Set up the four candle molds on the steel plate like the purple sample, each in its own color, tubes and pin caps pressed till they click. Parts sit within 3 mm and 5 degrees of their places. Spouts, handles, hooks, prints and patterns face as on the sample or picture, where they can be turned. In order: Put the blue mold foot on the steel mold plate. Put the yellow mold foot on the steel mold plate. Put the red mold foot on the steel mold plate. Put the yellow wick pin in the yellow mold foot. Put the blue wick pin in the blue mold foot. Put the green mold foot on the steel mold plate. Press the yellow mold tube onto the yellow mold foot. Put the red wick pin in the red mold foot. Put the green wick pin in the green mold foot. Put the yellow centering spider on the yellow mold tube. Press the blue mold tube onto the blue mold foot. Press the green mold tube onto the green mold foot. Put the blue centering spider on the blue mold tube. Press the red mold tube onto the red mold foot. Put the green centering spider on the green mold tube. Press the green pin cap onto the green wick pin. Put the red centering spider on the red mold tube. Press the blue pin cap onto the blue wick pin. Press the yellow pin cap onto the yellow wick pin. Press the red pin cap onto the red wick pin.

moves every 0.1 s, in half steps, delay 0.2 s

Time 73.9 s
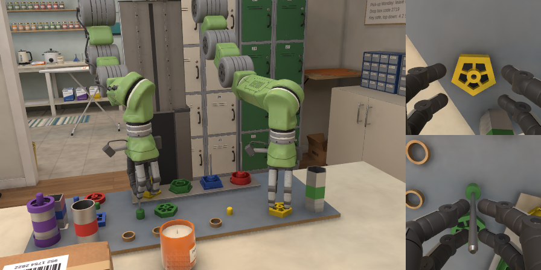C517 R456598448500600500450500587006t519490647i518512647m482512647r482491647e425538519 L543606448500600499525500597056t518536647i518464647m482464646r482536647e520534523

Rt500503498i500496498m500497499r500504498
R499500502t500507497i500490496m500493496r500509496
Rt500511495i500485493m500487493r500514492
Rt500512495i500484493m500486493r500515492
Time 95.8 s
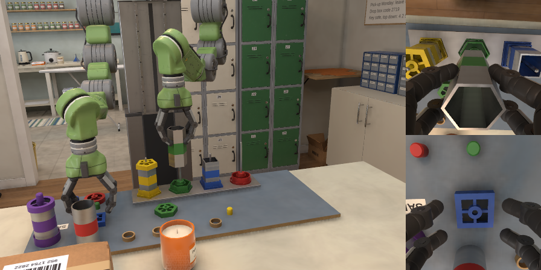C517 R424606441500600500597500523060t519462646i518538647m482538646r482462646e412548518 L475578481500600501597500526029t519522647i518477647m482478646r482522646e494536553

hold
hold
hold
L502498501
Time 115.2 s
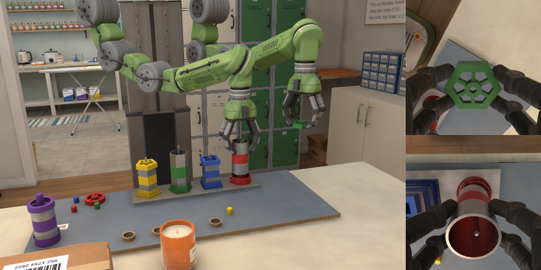C517 R521587493500600500597500525030t519477646i518523646m482525646r482476646e455538532 L569572502500600500569500428038t519526646i518473647m482473646r482526646e522527560

R499512502m501468485r501531486
R496514502i501470487m501468486r501531486
R496512502i501470487m501468486r501531487
R499512502
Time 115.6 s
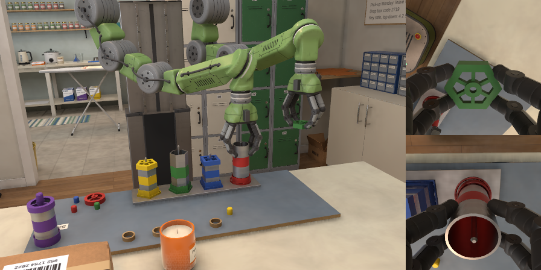C517 R522590492500600500597500525028t519478646i518522646m482524646r482476646e456538532 L569572502500600500569500428038t519526646i518473647m482473646r482526646e522527560

R499514502
R496518502
R496520502 Li501515495m501514496r501486496
R495528503 Li501515495m501514496r501486496
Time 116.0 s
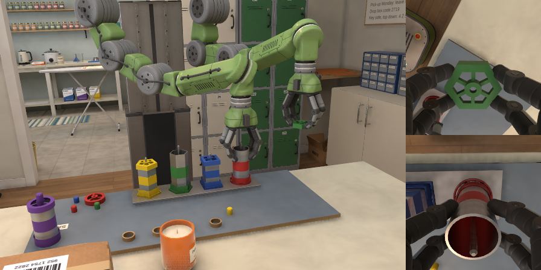C517 R522593492500600500597500525028t519478646i518522646m482524646r482476646e456539532 L569572502500600500569500428038t519526646i518473646m482473646r482526646e522527560

R492536503 Li501515496m501514496r501486496
R492540503 Li501514496m501514496r501486496
R492542503 Li501514496m501514496r501486496
R492542503 Li501514496m501514496r501486496
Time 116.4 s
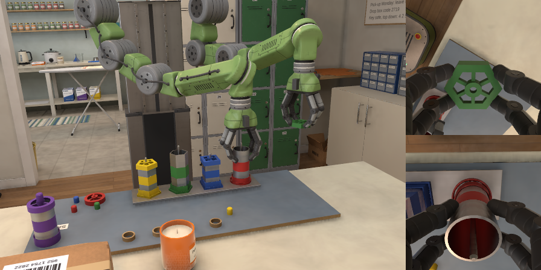C517 R522594493501600499597499525027t519478646i518522645m482523645r482476645e456539532 L569571502500600500569500428038t519527646i518473646m482474646r482526646e522527560

R490540502 Li501514496m501514496r501486496
R492528501 Li501514496m501514496r501486496
R493516502 Li501514496m501514496r501486496
R493506502 Li501514496m501514496r501486496
R493500502 Li501514496m501514496r501486496
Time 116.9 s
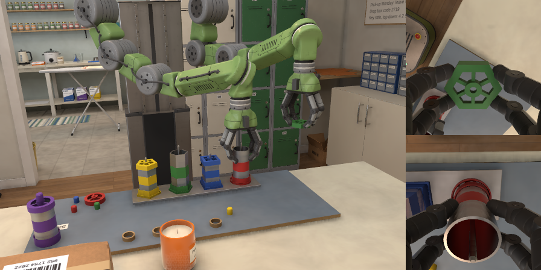C517 R522594493501600499597499525027t520478646i518521645m482523645r482476646e456540532 L569571502500600500569500428038t519527646i518473646m482474646r482526646e522527560

R494500500 Li501514496m501514496r501486496
R493500502 Li501514496m501514496r501486496
Li501514496m501514496r501486496
Li502514496m502514496r502486496
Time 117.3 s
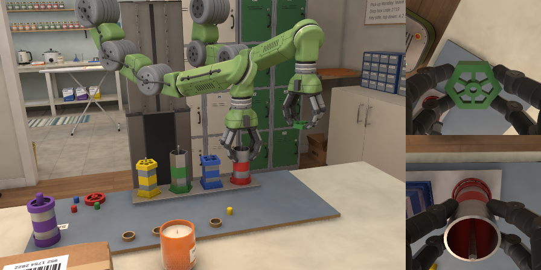C517 R522594492500600500597500525027t520478646i518521645m482523645r482476646e456540532 L569572502500600500569500428038t519527646i518473646m482474646r482526646e522527560

Li502514496m502514496r502486496
Rt499516494i500478491m500476491r500524491 Li502514496m502514496r502486496
Rt500506498i500492498m500492498r500509498 Li502514496m502514496r502486496
Rt500499500i500501500m500501500r500499500 Li502514496m502514496r502486496
R496498502i500501500m500501500 Li502514496m502514496r502486496
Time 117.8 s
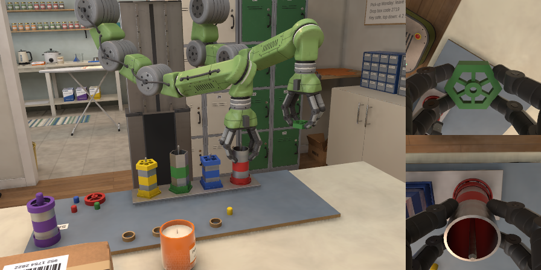C517 R522594492500600500597500525028t520478646i518521645m482523645r482475646e455540532 L569572502500600500569500428038t519527646i518473646m482474646r482526646e522527560

Rt499498500i500501500m500501500r500499500 Li502514496m502514496r502486496
R499496502t499498500i500501500m500501500r500499500 Li502514496m502514496r502486496
R499492502t499494500i500506500m500505500r500495500 Lt499490497i502514496m502514496r502486496
R499472502t499492500i500509501m500508501r500493500 Li502514496m502514496r502486496
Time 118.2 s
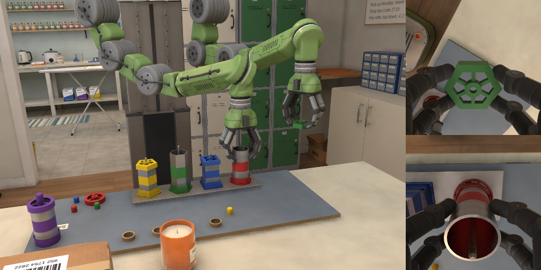C517 R522594493500600500597500525033t520475646i518524646m482526645r482473646e455540532 L569572502500600500569500428038t519527646i518473646m482474646r482526646e522527560

R496450502m500506501 L496498502i502514496m502514496r502486496
R494436500t499497500r500498500 L486498501i502514496m502514496r502486496
R488436495i500501500 L471498497i502514496m502514496r502486496
R470446483 L445498490i502514496m502514496r502486496e480518502
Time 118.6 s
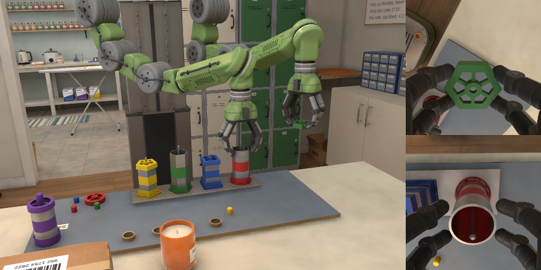C517 R521587493500600500597500525049t519467646i518532646m482532646r482467646e456538532 L569572502500600500569500428038t518527646i518473646m482473646r482526646e522527560

R449460470 L419498484i502514496m502514496r502486496
R428470455 L398500481i502514496m502514496r502486496
R409480446 L385500478i502514496m502514496r502486496e465520507
R397488441 L380500477i502514496m502514496r502486496
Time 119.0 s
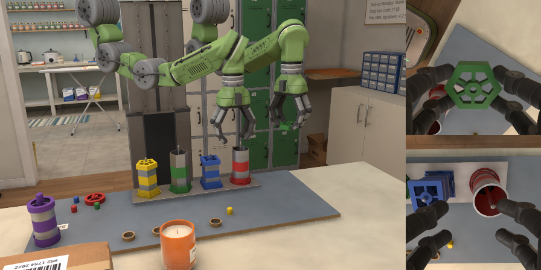C517 R514576487500600500597500525049t518467646i518532646m482533646r482467646e453535530 L556572499500600500569500428038t518527646i518473646m482473646r482526646e517530562

R393494443 L380500477i502514496m502514496r502486496
R392500448 L382502475i502514496m502514496r502486496
R391506452 L383500477i502514496m502514496r502486496
R389512455 L380500477i502514496m502514496r502486496
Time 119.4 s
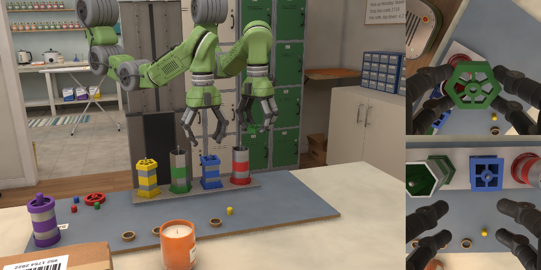C517 R493574475501600500597499525049t518467646i518532646m482533646r482467646e442535527 L531572493501600500569499428038t518527646i518473646m482473646r482526646e509533564

R386516458 L382502475i502514496m502514496r502486496
R385522462 L382502475i502514496m502514496r502486496e474498478
R385526465 L383502477i502514496m502514496r502486496e471490475
R384532470 L388502478i502514496m502514496r502486496e471490473
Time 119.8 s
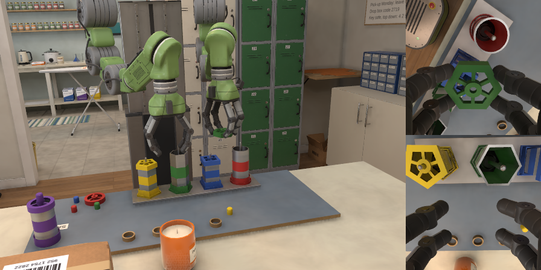C517 R472576466501600500597499525049t518467646i518532646m482533646r482467646e430538526 L509572489501600500569499428038t518527646i518473646m482473646r482526646e503535561

R383540474 L395504479i502514496m502514496r502486496e469492471
R385548478 L415504483i502514496m502514496r502486496e474494475
R388556481e460510513 L439504488i502514496m502514496r502486496e488500487
R400570488 L468506494i502514496m502514496r502486496e491504489
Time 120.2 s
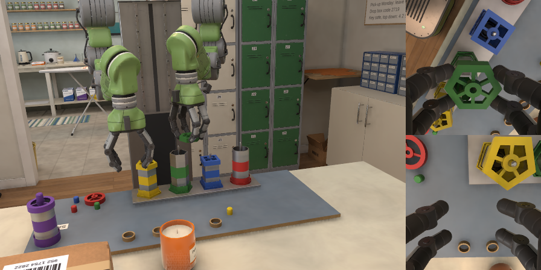C517 R447584459501600500597499525049t518467646i518532646m482533646r482467646e419542528 L484573483501600500569500428038t518527646i518473646m482473646r482526646e497533556

R417576492e482516509 L490506499i502514496m502514496r502486496e495508493
R446570499 L500506503i502514496m502514496r502486496
R473548498 Li502514496m502514496r502486496
R490528502 Li502514496m502514496r502486496
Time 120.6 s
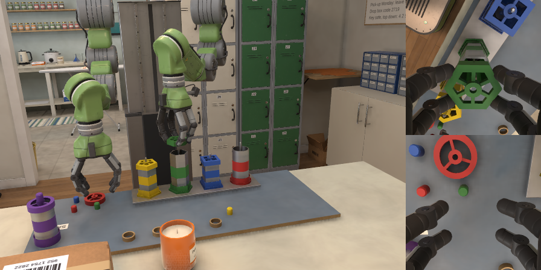C517 R425599455501600501597499525049t518467646i518532646m482533646r482467646e411546530 L476575482501600500569500428038t518527646i518473646m482473646r482526646e494534554

Li502514496m502514496r502486496
L500498503i502514496m502514496r502486496
Li502514496m502514496r502486496
Li502514496m502514496r502486496
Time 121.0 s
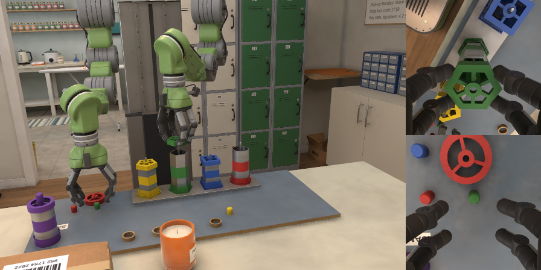C517 R421605455500600500597500525049t518467646i518532646m482533646r482467646e410548531 L476575481500600500569500428038t518527646i518473646m482473646r482526646e494534554

Li502514496m502514496r502486496
R503498503 L503500503i502514496m502514496r502486496
R504498501 Li502514496m502514496r502486496
Li502514496m502514496r502486496
Li502514496m502514496r502486496
Li502514496m502514496r502486496
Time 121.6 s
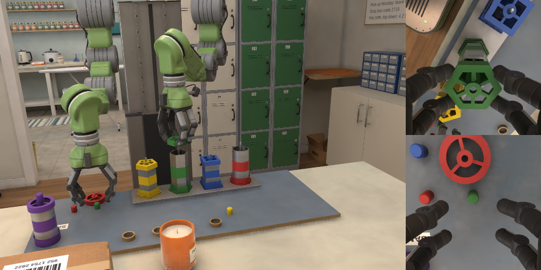C517 R421605455500600500597500525049t518467646i518532646m482533646r482467646e410548531 L476575481500600500569500428038t518527646i518473646m482473646r482526646e494534554

Li502514496m502514496r502486496
R500504503t500505500i500495500m500495500r500505500 L502500501i502514496m502514496r502486496
R500516503t500510500i500489500m500489500r500511500 L502504501i502514496m502514496r502486496
R500524503t500508500i500493500m500492500r500508500 L502508501500502500500i502514496m502514496r502486496
R500528503t500505499i500491498m500491498r500509498 L502512501i502514496m502514496r502486496
R500526503t500501500i500499500m500499500r500501500 L500516503i502514496m502514496r502486496
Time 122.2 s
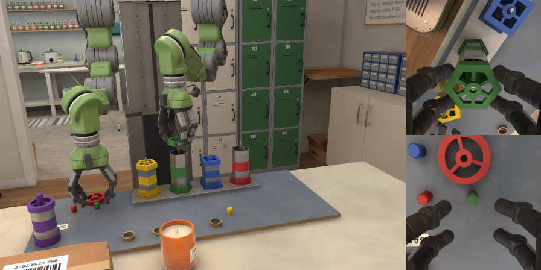C517 R421607455500600500597500525040t518472646i518528646m482528647r482472646e410548531 L476576481500600500569500428038t518527646i518473646m482473646r482526646e494534554

R500520503t500501500i500498500m500497500r500502500 L500516503i502514496m502514496r502486496
R500510503t500509498i500487496m500486496r500513496e500514500 L500514503i502514496m502514496r502486496e500504500
R500504503t500500501i500499501m500499501r500501501 L502514504i502514496m502514496r502486496
Rt500502500i500497500m500497500r500503500 L502514504i502514496m502514496r502486496
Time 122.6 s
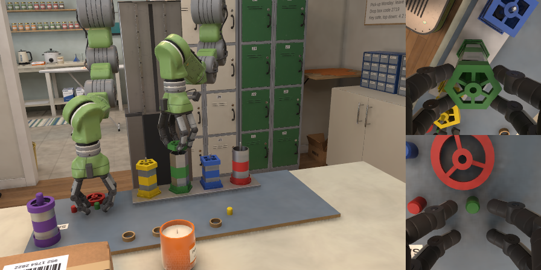C517 R421612455500600500597500525030t518477646i518522646m482522646r482478646e410550531 L476578481500600500569500427038t518527646i518473646m482473646r482526646e494536554

Rt500498501i500505502m500506502r500495502 L500514503i502514496m502514496r502486496
Rm500504501 L502514501i502514496m502514496r502486496
Rt500499501i500503501r500497501 L502510501i502514496m502514496r502486496
L500506503i502514496m502514496r502486496
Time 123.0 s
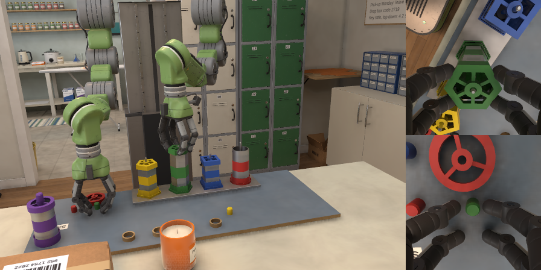C517 R421613455500600500597500525022t518480646i518518646m482517646r482482646e410552532 L476582481500600500569500427038t518527646i518473646m482473646r482526646e494537554

Li502514496m502514496r502486496
L500500503i502514496m502514496r502486496
Li502514496m502514496r502486496
Li502514496m502514496r502486496
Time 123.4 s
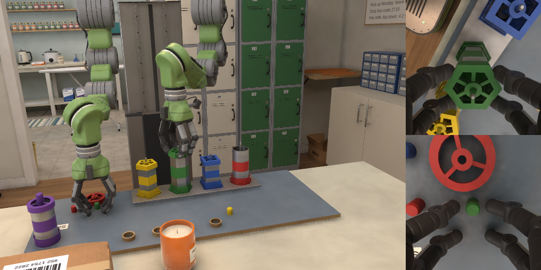C517 R421613455500600500597500525025t518479647i518520647m482520647r482480646e410552532 L476584481500600500569500427038t518527646i518473646m482473646r482526646e494538555

Rt500505500i500495500m500495500r500505500 Lt500495499i501507499m501507499r501493499
R500498503499498502500 Lt500500501i500501500m500501500r500499500
Rt500506500i500495500m500495500r500505500 L500496503t500501500i500499500m500499500r500501500
R502498501500498500500t500505500i500495500m500495500r500505500 Lt500501500i500499500m500499500r500501500
Rt500505500i500495500m500495500r500505500 Lt500502500i500498500m500498500r500502500
Rt500506500i500495500m500495500r500505500 L502496501t500503500i500498500m500498500r500502500
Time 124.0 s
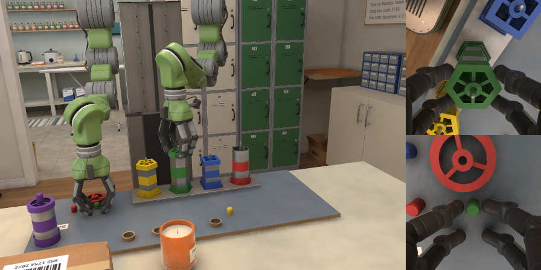C517 R421613455499600500597501526016t518484647i518516647m482516647r482484647e410552532 L476584481500600500569500427041t518528647i518471647m482472647r482528646e494538555

Rt500500499i500500499m500495500r500505500 L500484500t500508500i500492500m500492500r500509500
Ri500500499m500495500r500505500 L497462500i500493500r500508500
Rm500495500r500505500 L487456494
Rt500501500i500498500m500499500r500501500 L469466481500504500500
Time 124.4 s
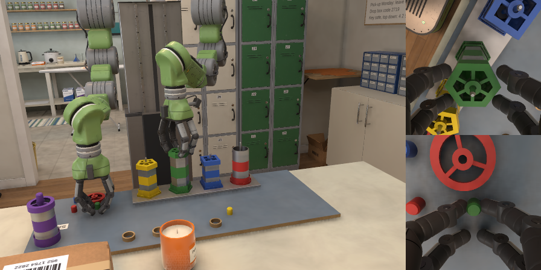C517 R421613455500600500596500526011t518487648i518514647m482510647r482490647e410552532 L476582481500600500569500427049t518533647i518468647m482469647r482531646e494538554

R495484503t500505498i500493497m500495497r500505497 L447484470500506500500
R488460505500502500500t500509497i500487495m500489494r500511494 L427500462500508500500
R469440508t500511496i500485494m500487493r500513493 L410512460500510500500
R449430514500502500500 L402522464499510502500
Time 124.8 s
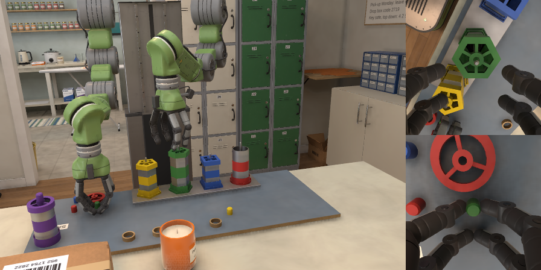C517 R421612455500600500596500526011t518487646i518514647m482507646r482493646e410551532 L470576477500600500567500426058t518537647i518463647m482464646r482537646e491533549

R425426520m500488494 L396532474499510502500
R408424524 L394542483499510502500
R399422527 L393556493497510503500
R396424527 L394568501496510502500
